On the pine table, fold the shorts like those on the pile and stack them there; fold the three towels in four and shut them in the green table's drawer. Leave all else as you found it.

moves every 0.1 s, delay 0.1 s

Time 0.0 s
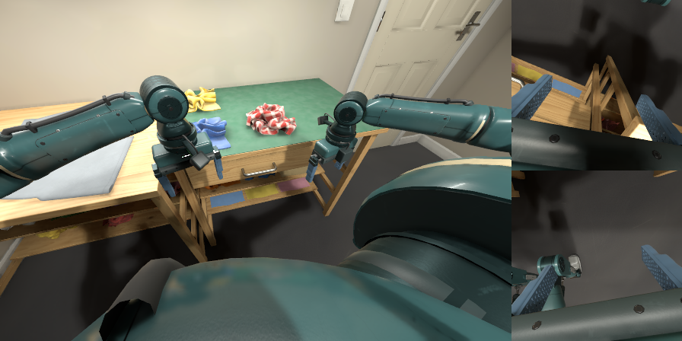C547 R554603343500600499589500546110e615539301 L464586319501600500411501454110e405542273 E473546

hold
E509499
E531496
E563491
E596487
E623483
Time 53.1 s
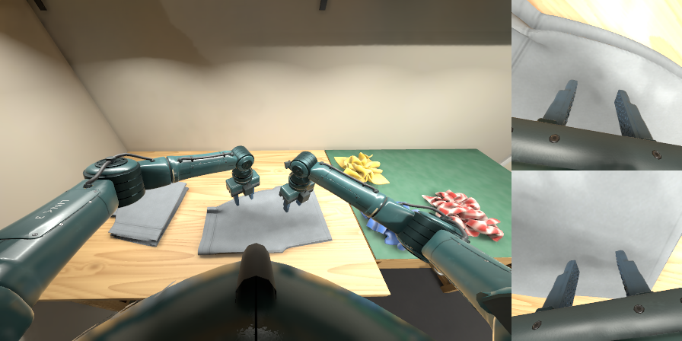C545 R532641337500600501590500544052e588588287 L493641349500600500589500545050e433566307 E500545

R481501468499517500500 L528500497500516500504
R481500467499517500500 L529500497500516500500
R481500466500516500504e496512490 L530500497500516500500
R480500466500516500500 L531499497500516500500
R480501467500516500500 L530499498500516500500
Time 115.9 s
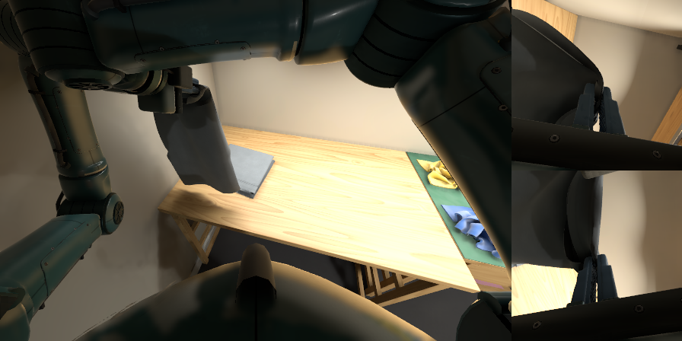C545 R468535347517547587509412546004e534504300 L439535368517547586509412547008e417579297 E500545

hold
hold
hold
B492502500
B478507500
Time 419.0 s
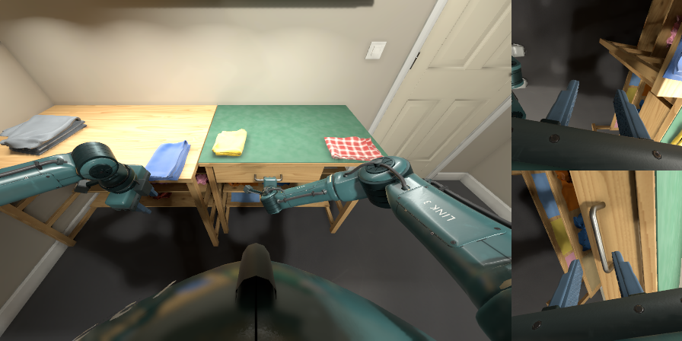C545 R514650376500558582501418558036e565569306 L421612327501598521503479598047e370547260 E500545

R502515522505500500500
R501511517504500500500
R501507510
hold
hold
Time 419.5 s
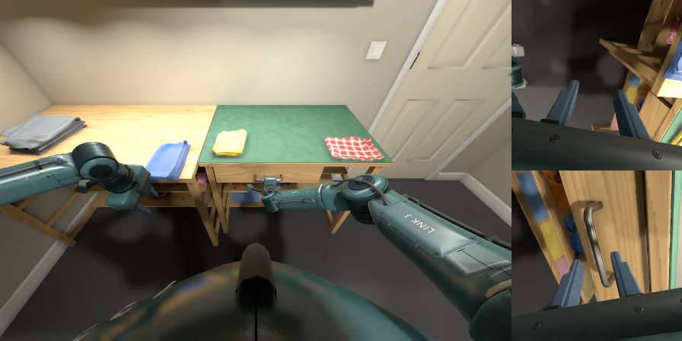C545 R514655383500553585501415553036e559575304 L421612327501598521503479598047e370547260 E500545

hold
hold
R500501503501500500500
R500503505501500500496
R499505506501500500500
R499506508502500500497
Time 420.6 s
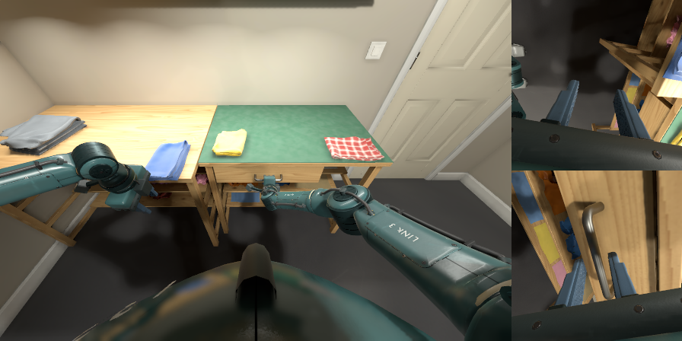C545 R514659390500550587501413550030e549582299 L421612327501598521503479598047e370547260 E500545

R500505508
R500504506
R500502504
hold
hold
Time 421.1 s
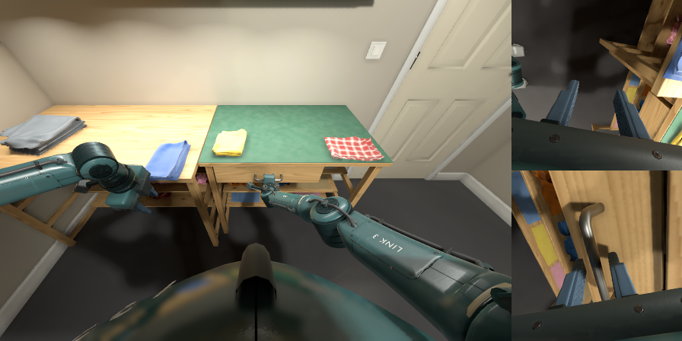C545 R514661394500550587501413550030e542585296 L421612327501598521503479598047e370547260 E500545

hold
R501500501500500500470
hold
hold
hold
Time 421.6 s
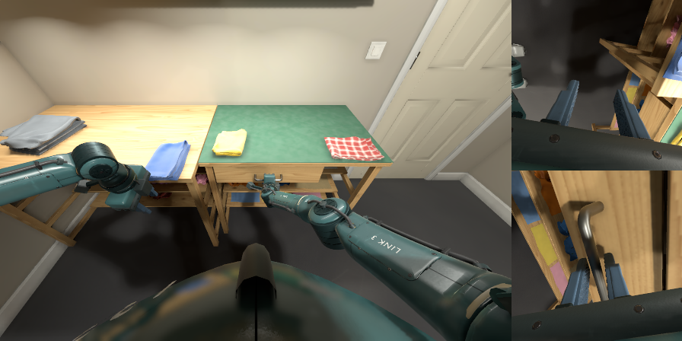C545 R515661394500550587501413550012e542585295 L421612327501598521503479598047e370547260 E500545

R499501499
hold
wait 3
R499501497
R499501495
R499501494500500500500
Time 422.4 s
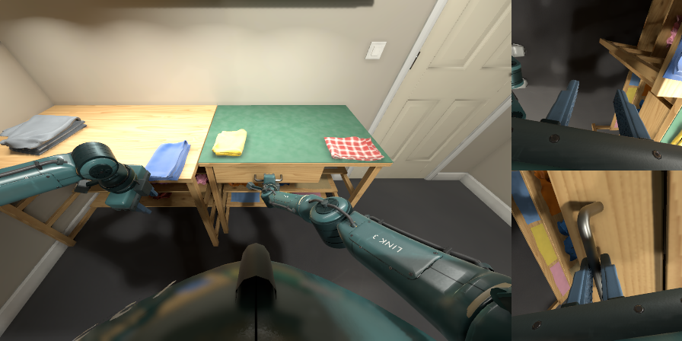C545 R515661393500550587500413550012e544584297 L421612327501598521503479598047e370547260 E500545

R499501494
R499501493
R499501493
R499501494
R499501494
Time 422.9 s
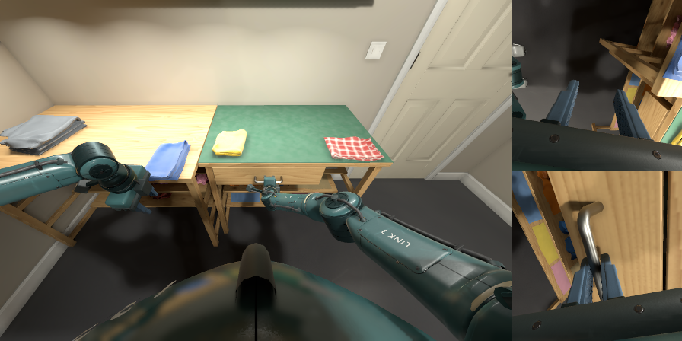C545 R515661390500550587500413550012e549583298 L421612327501598521503479598047e370547260 E500545

hold
R499501497
hold
hold
hold
R499501495
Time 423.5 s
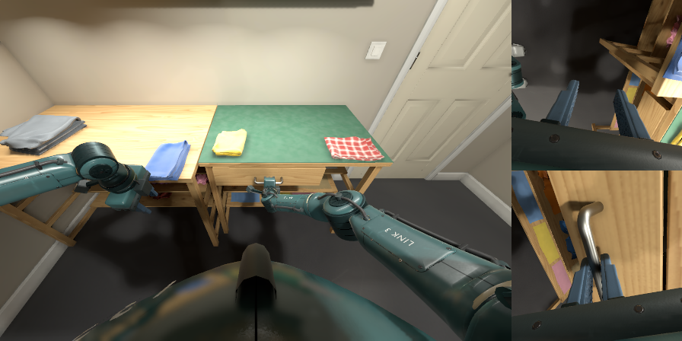C545 R515661389500550587500413550012e550583299 L421612327501598521503479598047e370547260 E500545

R498501490
R498501484
R498501479
R498501476
R498501476
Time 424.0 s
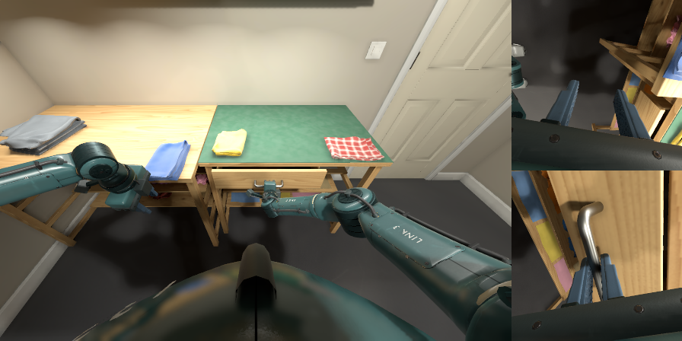C545 R515661381501550587500413550012e558581300 L421612327501598521503479598047e370547260 E500545

R498501477
R498501477499499500500
R498501476
R498501476
R498501476
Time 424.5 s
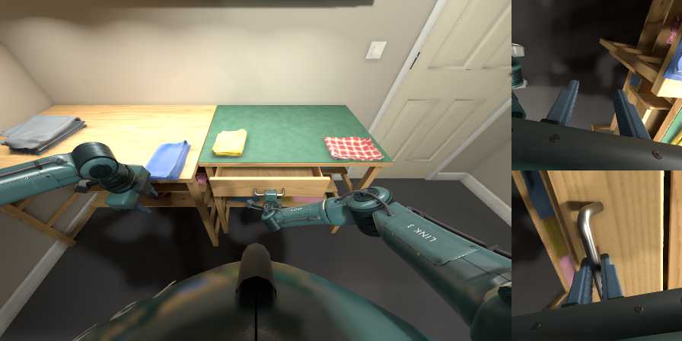C545 R515661369500550587500413550012e565581300 L421612327501598521503479598047e370547260 E500545

R498501476
R498501476
R498501476
R498501476
R498500476
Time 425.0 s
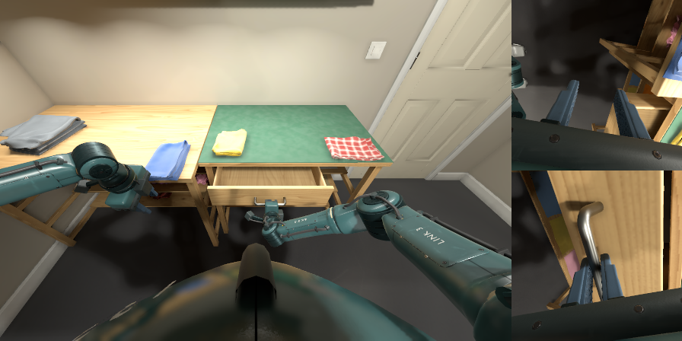C545 R515661356500550587500413550012e570583298 L421612327501598521503479598047e370547260 E500545

R498500476
R498500476
R498500476
R498500476
R498500476
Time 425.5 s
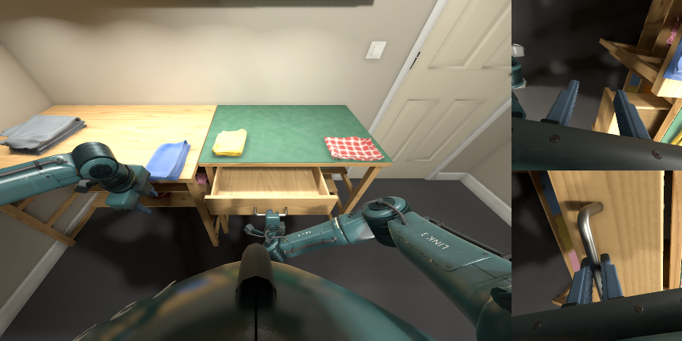C545 R515661343500550587500413550012e573586295 L421612327501598521503479598047e370547260 E500545

R498500476
R498500481
R498500487
R498500493
hold
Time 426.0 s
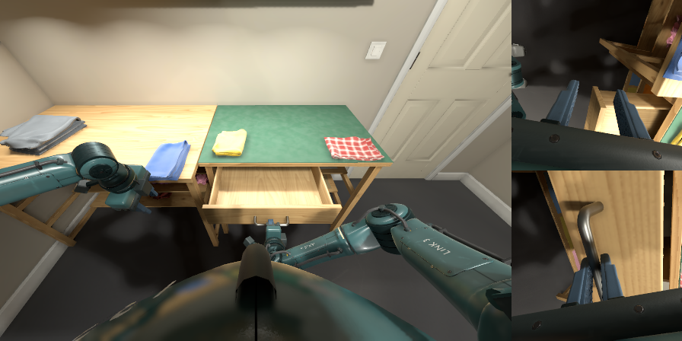C545 R515661334500550587500413550012e574588293 L421612327501598521503479598047e370547260 E500545

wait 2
R498500497
R498500495
R498500493
R498500493
R499500493
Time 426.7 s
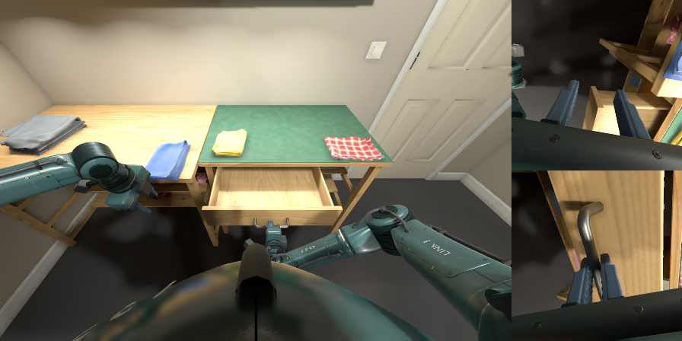C545 R515661332500550587500413550012e574588293 L421612327501598521503479598047e370547260 E500545

R499500492
R499500492
R499500493
R499500493
R499500493
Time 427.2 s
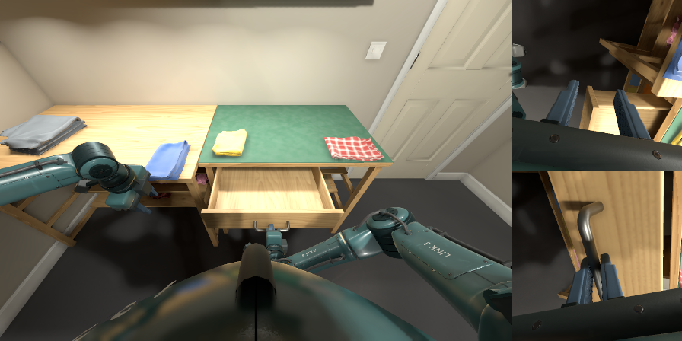C545 R515661329500550587500413550012e575589292 L421612327501598521503479598047e370547260 E500545

R499500493
R499500493
R499500492
R499500492e499499501
R499500493
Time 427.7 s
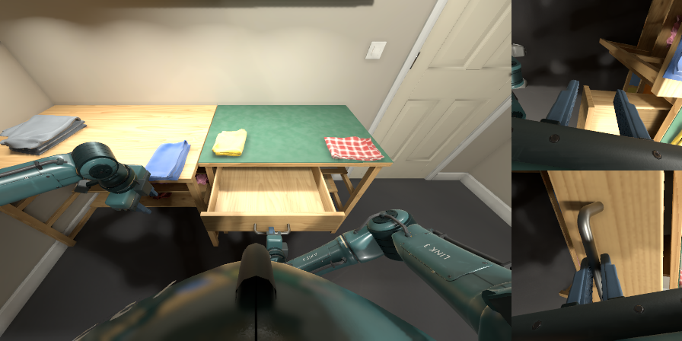C545 R515661326500550587500413550012e575590291 L421612327501598521503479598047e370547260 E500545

R499500494
R499500493
R499500492
R500500492
R500500494
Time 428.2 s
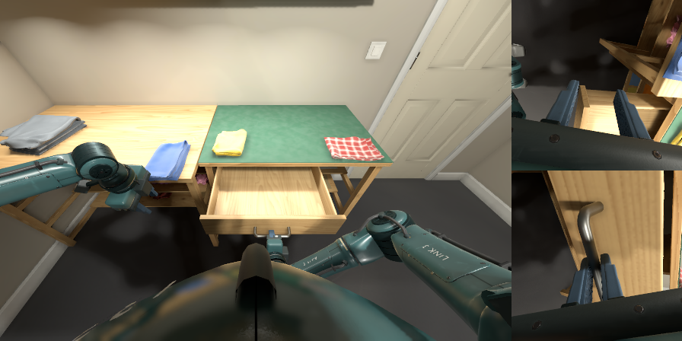C545 R515661323500550587500413550012e575590291 L421612327501598521503479598047e370547260 E500545

R500500495
hold
hold
hold
R500500499500499500510
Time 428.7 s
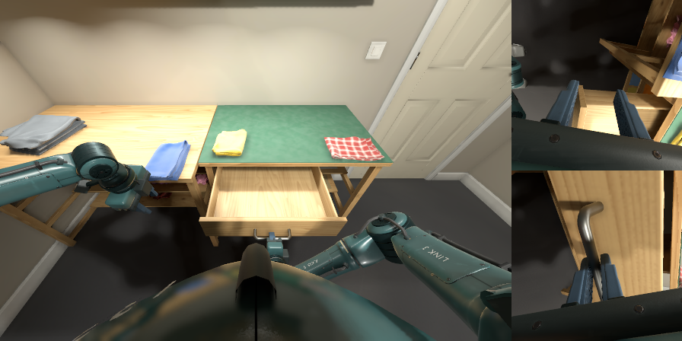C545 R515661321500550587500413550012e575591290 L421612327501598521503479598047e370547260 E500545

R500500499500499500508
hold
hold
R500500500500500500510
hold
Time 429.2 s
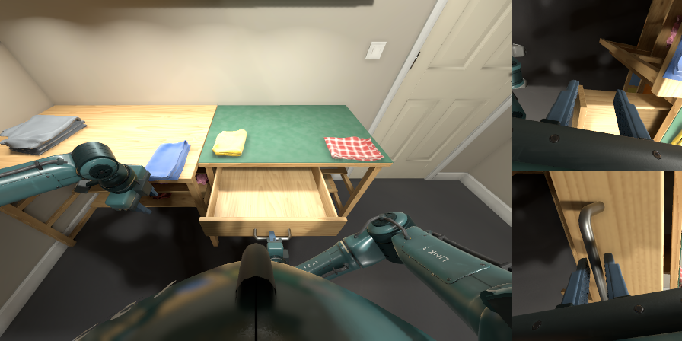C545 R515661321500550587500413550020e575591290 L421612327501598521503479598047e370547260 E500545

hold
hold
R500499499
R500497495
R500494490500500500506
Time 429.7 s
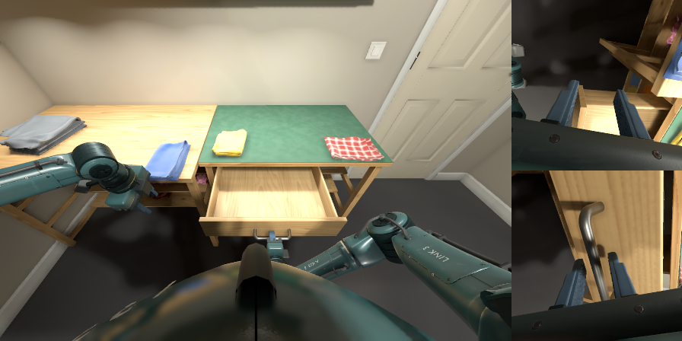C545 R515660320500550587500413550030e575591290 L421612327501598521503479598047e370547260 E500545

R500490485
R500489485
R500494492
R500498498
R500500500
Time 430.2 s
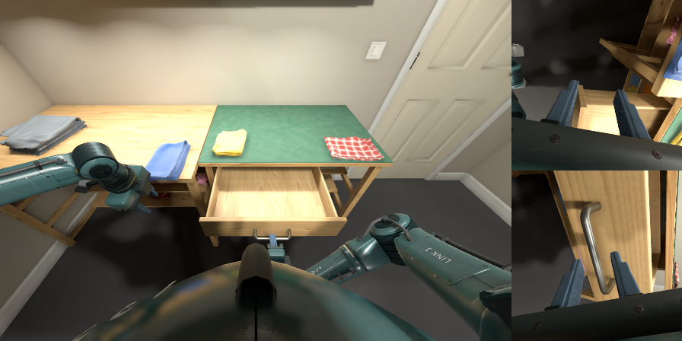C545 R515656315500550587500413550036e576591289 L421612327501598521503479598047e370547260 E500545

hold
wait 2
R500490498498500500500e502493506 L503500502
R501479497495500500503 L506500504
R503467497492501500500 L512500506
R504458497489501500505 L517500509500499500503
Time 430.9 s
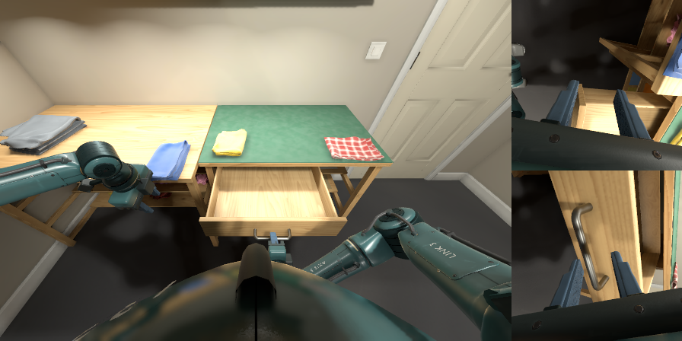C545 R515647314500556583500417556039e580586293 L424612328501598521503479598047e371547263 E500545

R505456499487500500500e519472513 L522500512
R507459503485500499500e519468513 L525501513
R510461511484500499500e522466509 L529501514
R511464518484500500505e524464506 L531501514
R511471524484500500500 L534502516
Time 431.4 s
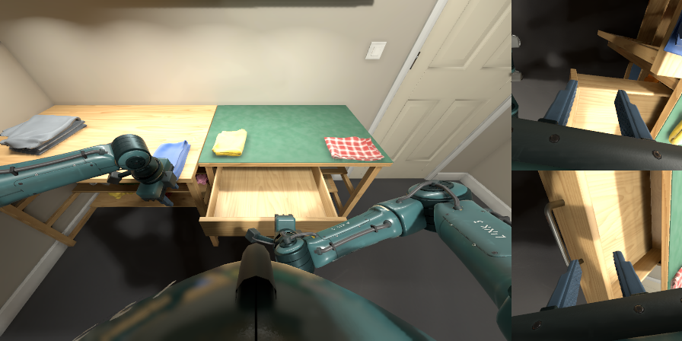C545 R520625317500578563500437578047e592568298 L438612335501598521502479598050e379551277 E500545

R511478527484501500500 L536502517
R511487530484501500500 L538502519499501500500e531504534
R510495532485501501503 L540503522498501500500
R509498534486501501500 L541504524497500500500
R509499536486501501500 L541504525497500500503
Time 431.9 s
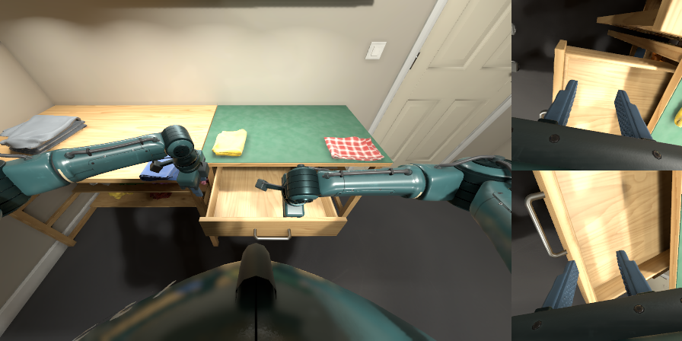C545 R526618335501593538501462593050e598557299 L460614346501599517503483598050e397554295 E500545

R507499538487501501500 L541503525497500500500
R506499539488501500500 L540504525497500501500
R506499540488500500500 L540504526498500501500
R506499539489500500500 L538504526498500500500
R504500530492501500500 L528503520
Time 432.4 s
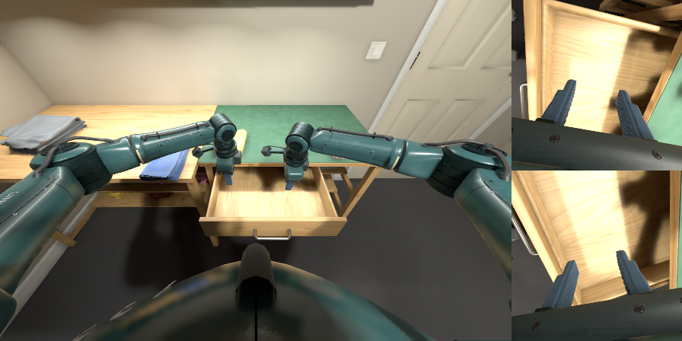C545 R529618356500599514502486599050e589554304 L483616361500599511503489599053e423557308 E500545

R502500518496501500500 L517501513
R501500508 L508500506
R500500503500500500500
L499500500500500500500
hold
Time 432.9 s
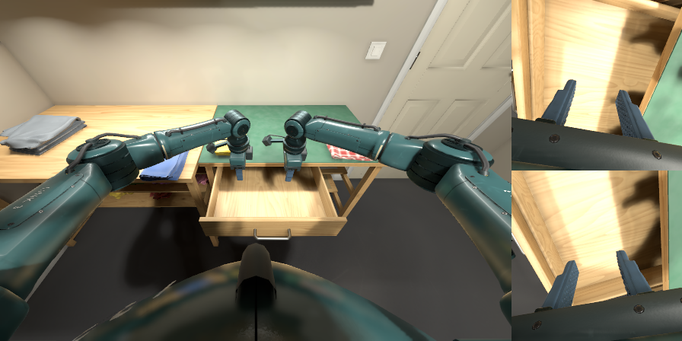C545 R529618362500600510503490599050e585554306 L487617364500599510503490599053e430557309 E500545

hold
B501498500
B502496500
B503493500
B504490500
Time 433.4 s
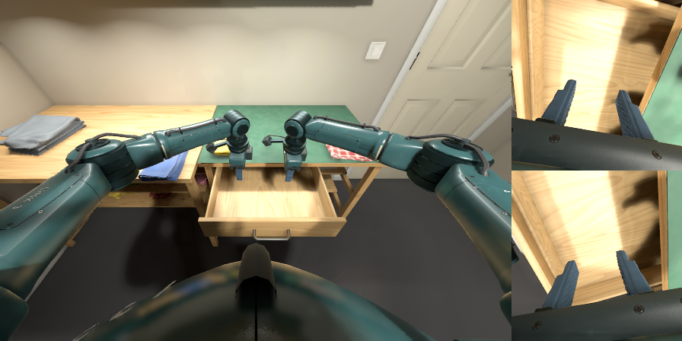C545 R530618361500599510503490599050e585554306 L487617364500599510503490599053e430557309 E500545

B505486500
B505484500
R501500500 B506481500
L500500500 B507479501
B509476501
